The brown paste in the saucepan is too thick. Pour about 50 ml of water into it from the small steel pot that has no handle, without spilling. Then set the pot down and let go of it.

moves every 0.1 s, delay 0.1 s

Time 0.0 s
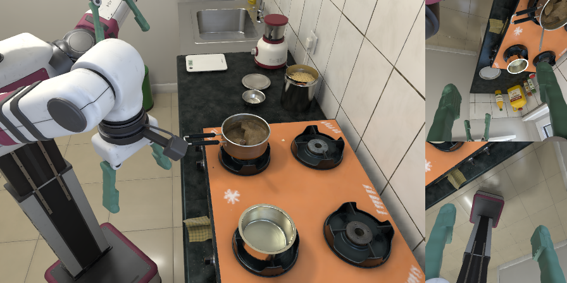C544 R471610338500600500436500423100e415574345 L451592435528590466580497560100e449573503

hold
L500500499
L499500497499501501500
L499500493498503502500
L499501489496505503500
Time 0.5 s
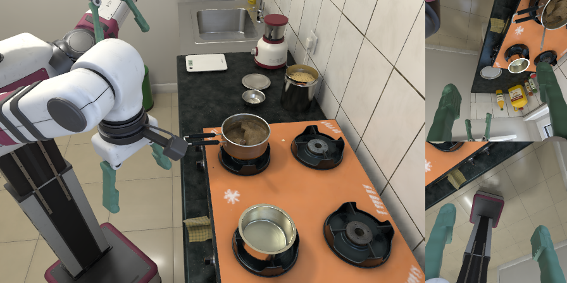C544 R471610338500600500436500423100e415574345 L450592434527590465581499559100e449573502

L498502484494507505500
L497501480493508507500
L496500476491509508500
L494499473489510510500
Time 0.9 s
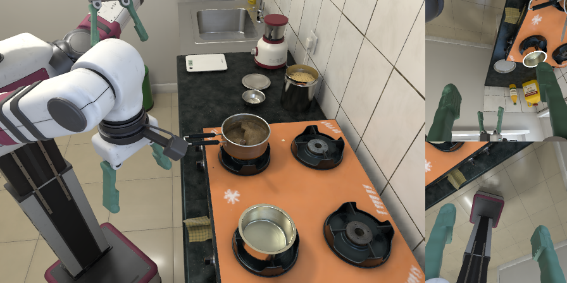C544 R472610338500600500436500423100e415574345 L449592426515588455586511550100e454575500

L492498470487511512500
L492495468485512514500
L492491467483512515500
L492487466480510518500
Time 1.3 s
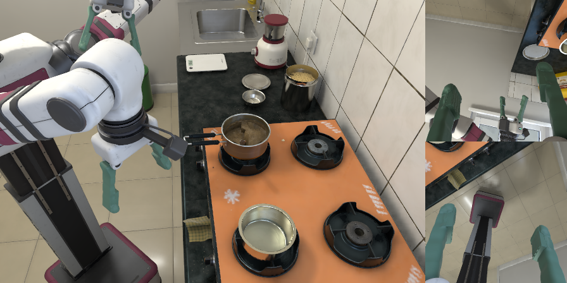C544 R471610338500600500436500423100e415574345 L446591413489577437588537529100e464580496

L493483466478509520500
L497479467476507522500e526537483
L503475469475505525500
L510471473474502527500
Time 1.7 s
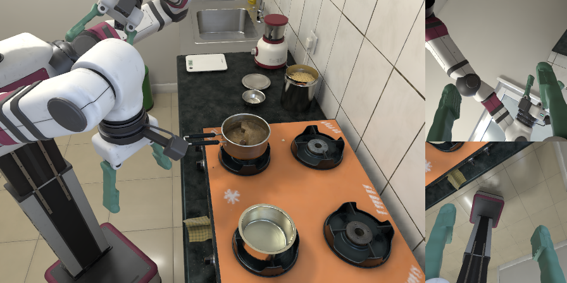C544 R472610338500600500436500423100e415573345 L444583399460544420573568501100e475594490

L520470477473498530500
L533472481473494532500
L546476486473489532500
L559484491473484531500
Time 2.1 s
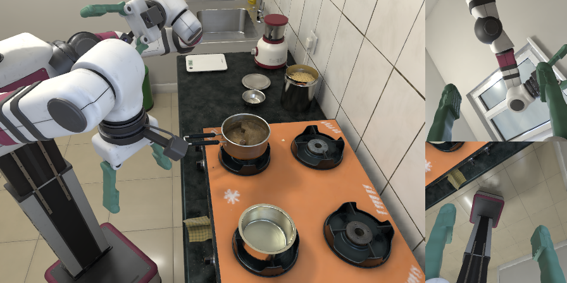C544 R472610338500600500436500423100e415573345 L455571389456489411536589471100e481615483

L568494496474477526500
L571503502476470520500
L569510511478463512500
L562514520481456505500
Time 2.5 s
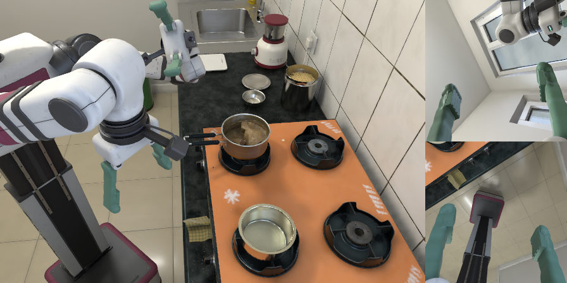C544 R472610338500600500436500423100e415573345 L485569388501445416521582447100e476640476

L553516530485450501500
L544516542489446499500
L535518552492444500500
L527523559493445505500
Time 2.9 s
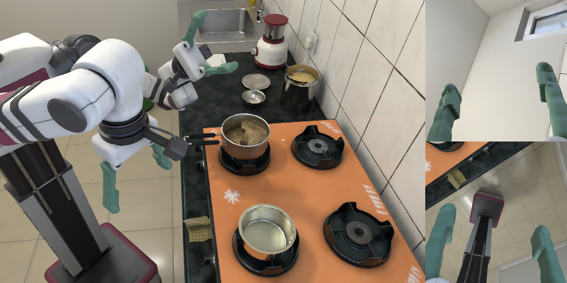C544 R472610338500600500436500423100e415573345 L508576403555431453557572461100e466658467

L521530560492449511500
L521541555489457519500
L532555543482470528500
L551572519471487536500
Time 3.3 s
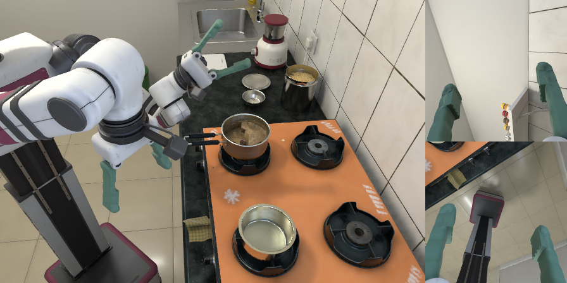C544 R471610338500600500436500423100e415573345 L517590426581441505559580492100e457669456

L561578494463501537500
L556572476462508533500
L545563468464508530500
L533556466466506528500
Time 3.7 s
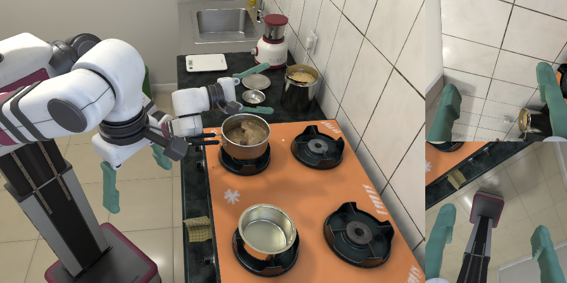C544 R472610338500600500436500423100e415573345 L543625424597505522507584447100e460667442

L522551465468504527500
L514547466471502527500
L507542467474499527500
L501537467476497526500
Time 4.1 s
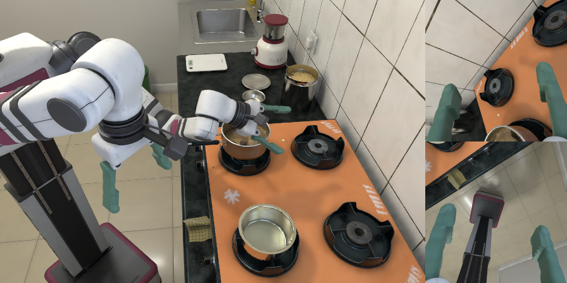C544 R471610338500600500436500423100e415573345 L551648409586551505477548416100e467660435

L496533469479497525500
L491528472482496525500
L487522474484496524500
L485517477486496521500
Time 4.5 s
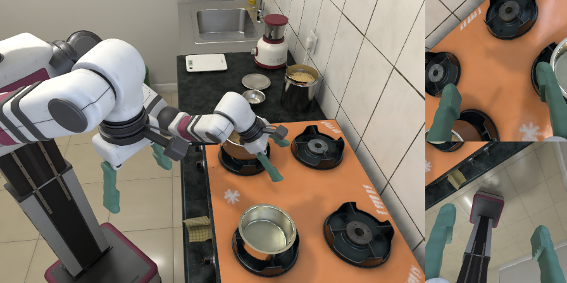C544 R472610338500600500436500423100e415573345 L549663395560579490471511405100e472653429

L484514480489495520500
L484511482491496518500
L485508484493496516500
L486505486494497514500
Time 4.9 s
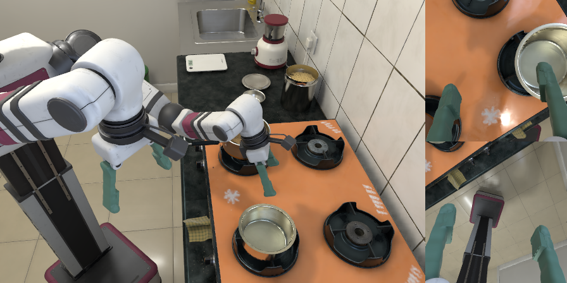C544 R472610338500600500436500423100e415573345 L542669387536591480478488403100e475647426

L488503489495498511500
L490502492496498509500
L493501494498498507500
L495500496499499504500
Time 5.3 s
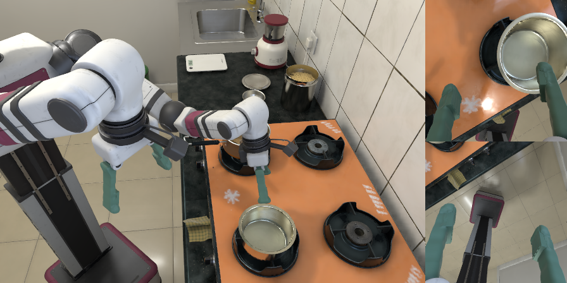C544 R472610338500600500436500423100e415573345 L537670382522595476485478404100e476644424

L497500498499500502500
hold
hold
L500503499500500500460
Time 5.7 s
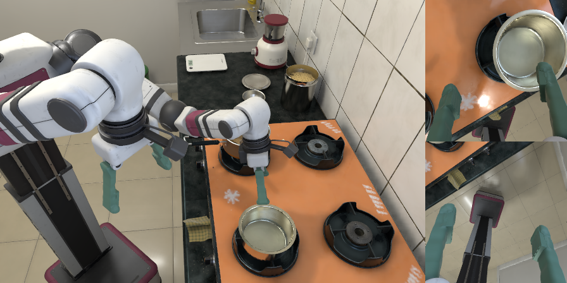C544 R472610338500600500436500423100e415573345 L536670381519595475486477404100e477643424

L501507498500500500460
L502512495499500500460
L502518493498500501500
L503524491498500501500
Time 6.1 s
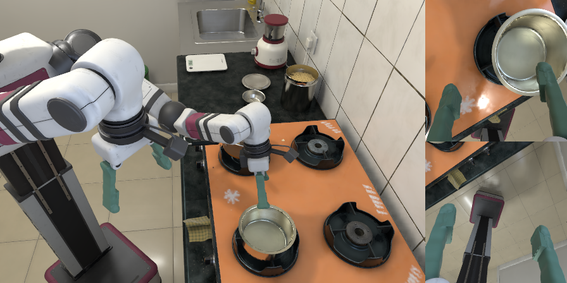C544 R472610338500600500436500423100e415573345 L536675380518595474486476404097e476643423

L505527490498500500460
L504525492499500500460
L503520494500500500460
L503513495500500499466
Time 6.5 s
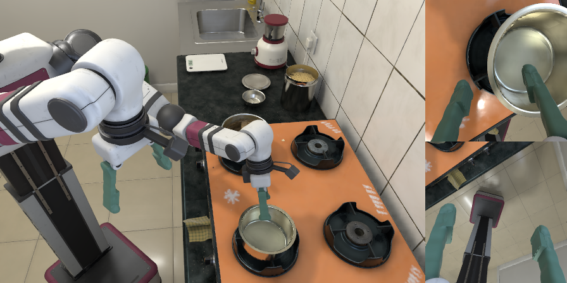C544 R472610338500600500436500423100e415573345 L538686376517595472486474404064e475643420

L502508497
hold
L500500500
L500500500500500500466
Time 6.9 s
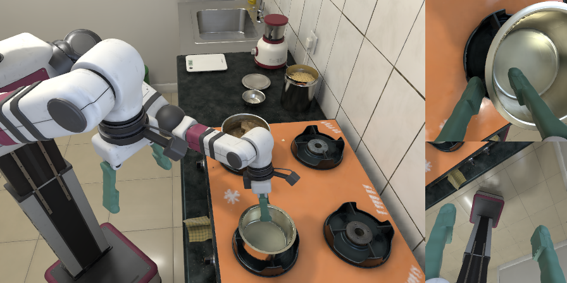C544 R472610338500600500436500423100e415573345 L539689375518594472486474404034e474643418

hold
hold
hold
hold
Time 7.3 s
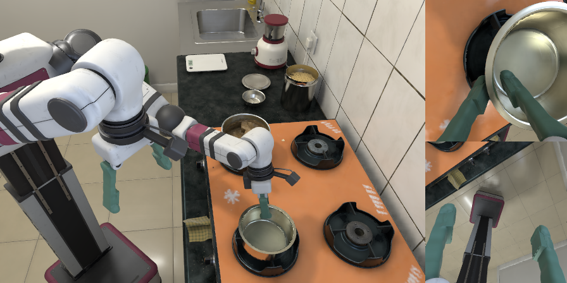C544 R472610338500600500436500423100e415573345 L539689375518594472486474404009e474642418

hold
hold
L499499500
hold
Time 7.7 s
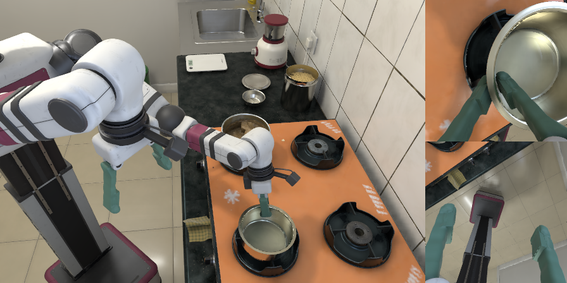C544 R472610338500600500436500423100e415573345 L539689375517594472486474404003e474642418

L499496500
L499492500500500499500
L500486500501500499500
L500482501501500499500
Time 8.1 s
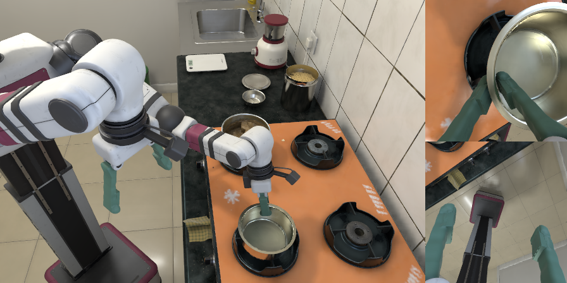C544 R472610338500600500436500423100e415573345 L539687375518595473486475404003e474643418

L500483501501500499500
L499489500
L500494500
hold
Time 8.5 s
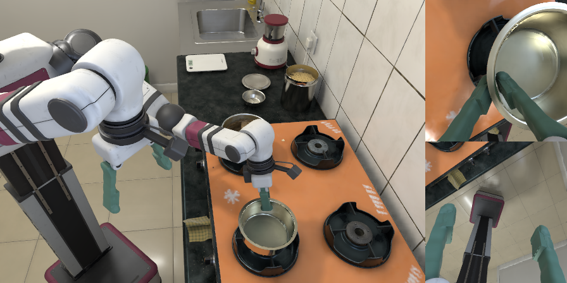C544 R472610338500600500436500423100e415573345 L539682375519595475486478404003e475641417

hold
L499499500
hold
L499498500
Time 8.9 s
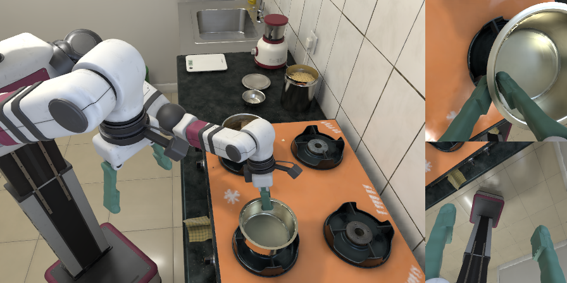C544 R472610338500600500436500423100e415573345 L539682375519595475486477404003e475641418

L500495501500500500500
L502491504501501500500
L506485508502503499500
L509479512503504499500
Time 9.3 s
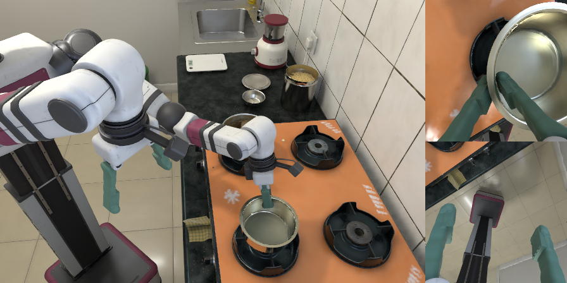C544 R472610338500600500436500423100e415573345 L540679376519595476484479403003e476640417

L512473520505506499500
L515469527506509498500
L518468534507511497500
L519468540508513497500
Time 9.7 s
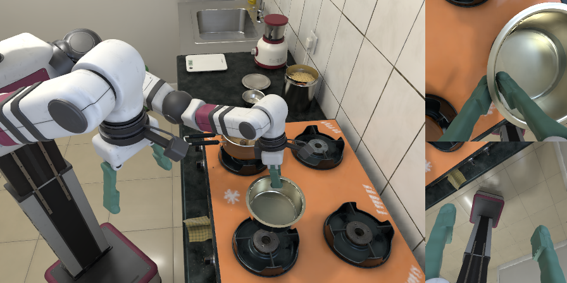C544 R472610338500600500436500423100e415573345 L546668386519597483473488405003e480632419

L518470544509514497500
L517473545509514496500
L516477547508514495500
L515479549508515494500
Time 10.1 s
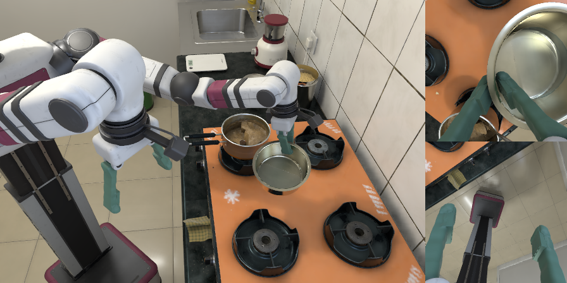C544 R472610338500600500436500423100e415573345 L555655406521597492452503412003e486621425

L513481550508515493500
L512484551508515493500
L509487552508515493500
L506489553508514492500
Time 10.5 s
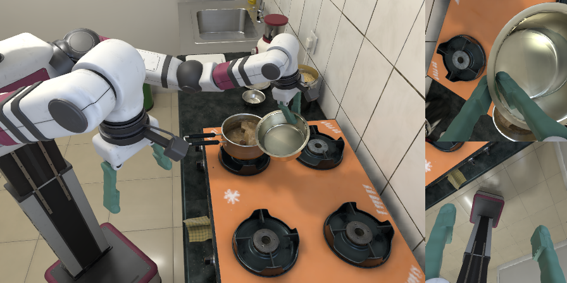C544 R472610338500600500436500423100e415573345 L561648428530595498434519427003e489620438

L503492554508513490500
L499494554508512490500
L494497550507510490500
R498499500 L490499544507508490500
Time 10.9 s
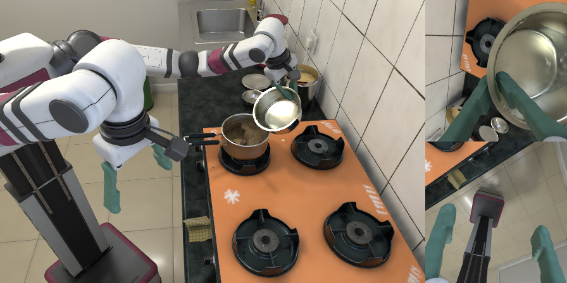C544 R472610338500600500436500423100e415573345 L563645452545589502426538445003e487626461

L489501533506504491500
L489501522505501493500
L492501513503500495500
L495500506502500497500
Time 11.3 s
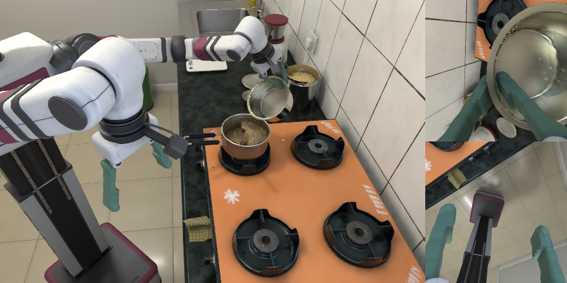C544 R471610338500600500436500423100e415573345 L558646466556582507429553453003e477626485

hold
R500500500
hold
L499499500
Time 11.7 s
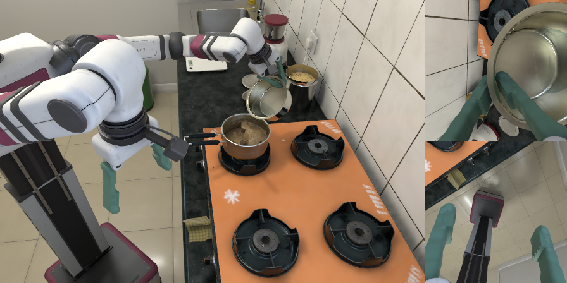C544 R472610338500600500436500423100e415573345 L558647466558581508430554454003e475625489

hold
hold
hold
R499500499 L498498499
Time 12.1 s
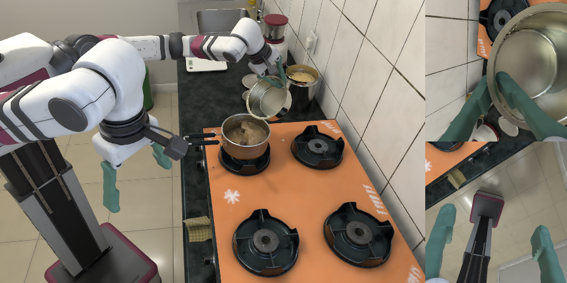C544 R472610338500600500436500423100e415573345 L558647467558581508430554454003e475625489

hold
hold
hold
hold
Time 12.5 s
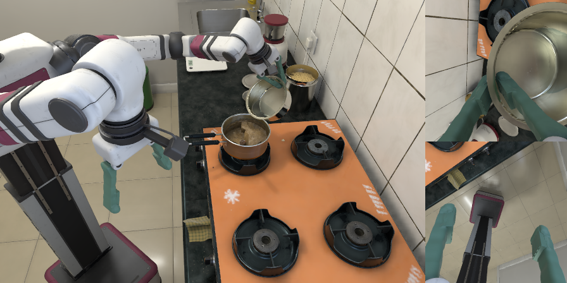C544 R472610338500600500436500423100e415573345 L558646466558581508430554454003e475625489

hold
hold
L499499500
hold
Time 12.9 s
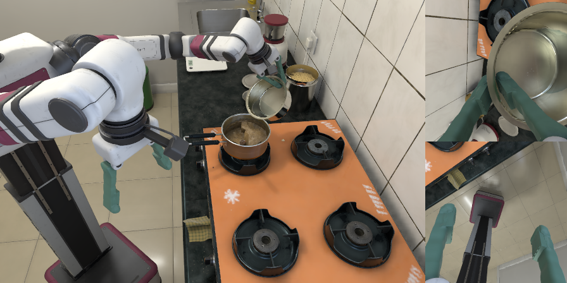C544 R472610338500600500436500423100e415573345 L558646466558581508430554454003e475625489

hold
hold
hold
hold
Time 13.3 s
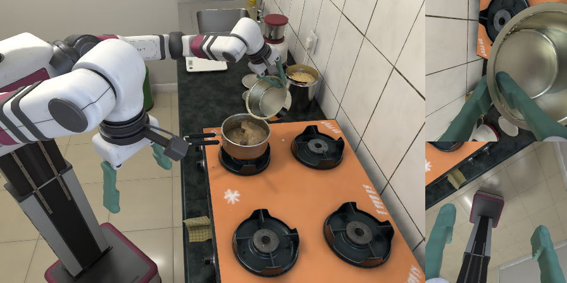C544 R472610338500600500436500423100e415573345 L558647467558581508430554454003e475625489

hold
hold
L498498499501500499500
L498497499501500498500
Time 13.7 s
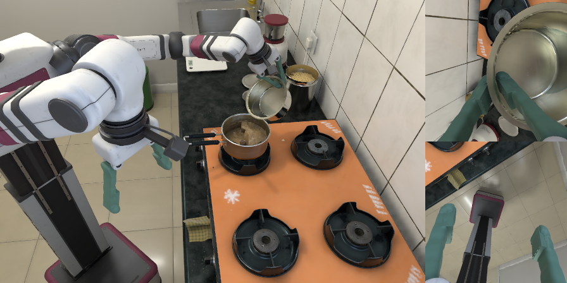C544 R472610338500600500436500423100e415573345 L558647467558581508430554454003e475625489

L497497499502499497500
L496496498503499495500
L495496497504499493500
L495495497504499492500
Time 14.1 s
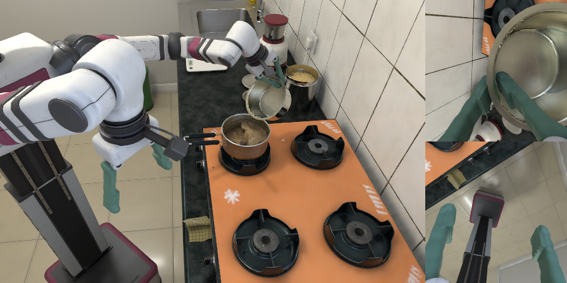C544 R472610338500600500436500423100e415573345 L557646466563577512435561455003e474626490

L495495498504499492500
L496496498504500493500
L496497498504500494500
L496497497503500494500
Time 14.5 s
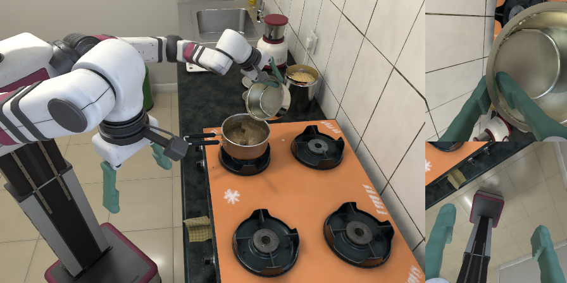C544 R472610338500600500436500423100e415573345 L555644465572568517443571459002e471629492

L497497498503499495500
L497497498503499495500
L496497498503500495500
L496498498503500495500
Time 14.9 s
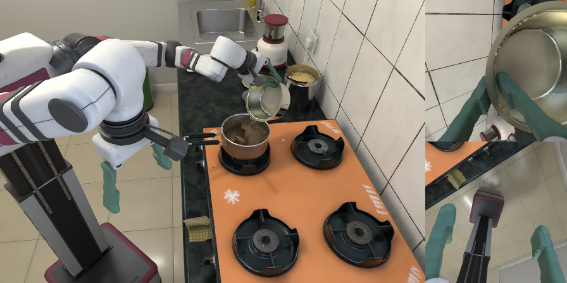C544 R472610338500600500436500423100e415573345 L554643464577560521449577462002e470633491

L497498498503500495500
L497498498503500495500
L496498498502499495500
L496498498502499495500
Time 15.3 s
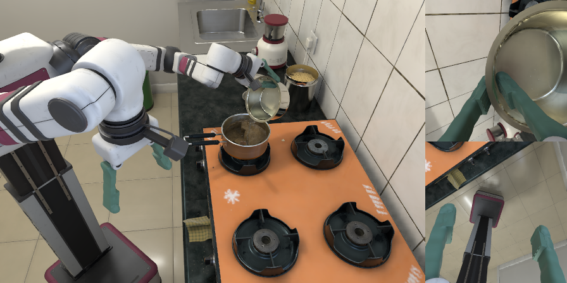C544 R472610338500600500436500423100e415573345 L553643464581553524456583466002e469638490

L497498498503500495500
L497498498503500496500
L497498499502500497500
L498498499501500497500
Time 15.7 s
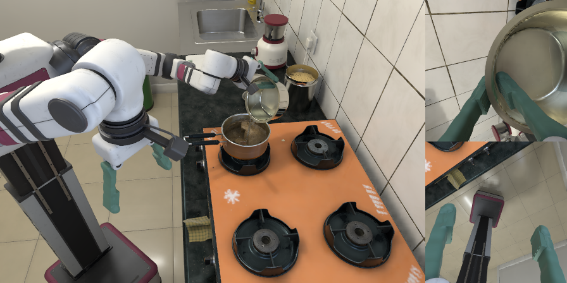C544 R472610338500600500436500423100e415573345 L551642463584547526462587469002e467642489

hold
hold
hold
hold
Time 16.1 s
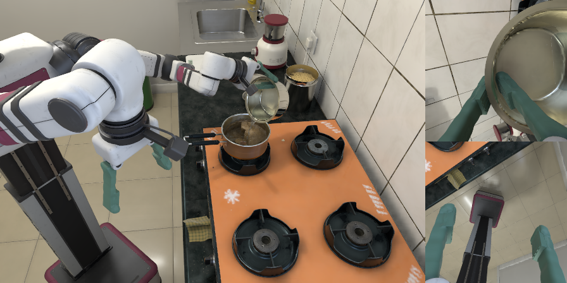C544 R472610338500600500436500423100e415573345 L551642463585545527463588469002e467644488

hold
hold
hold
hold
